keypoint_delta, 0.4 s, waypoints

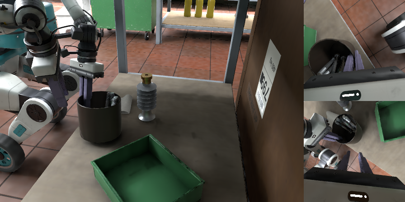R -256 368 614, 1 96 27, 19 26 -95, 34. L -241 492 757, -10 96 -26, -80 8 60, 7. Camera 580, 0 53 85, 100 -1 0

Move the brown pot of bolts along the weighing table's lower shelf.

R500500500 L500512505508499494497500503
